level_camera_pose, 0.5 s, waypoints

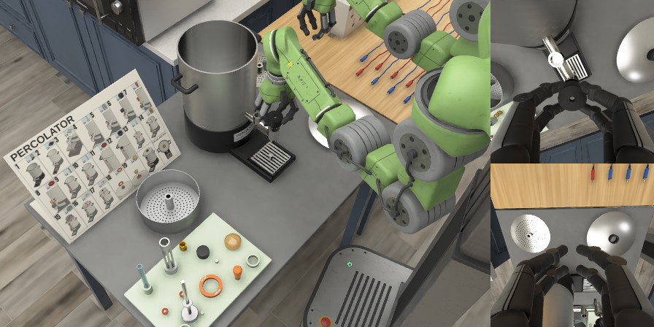R 217 986 1217, 0 100 0, 75 0 -67, 12, tips 19 -14 146, 18 14 147, -18 14 147, -18 -14 146. L 91 1044 923, -1 100 0, 95 1 32, 20, tips 20 18 145, 18 -18 146, -18 -18 145, -18 18 145. Base. Camera 1256, 1 81 59, 100 -1 0
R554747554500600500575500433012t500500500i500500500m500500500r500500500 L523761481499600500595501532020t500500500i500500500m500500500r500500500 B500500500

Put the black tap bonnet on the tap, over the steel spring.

L523764481499600500595501532005t498479490i503531484m503530484r503470485
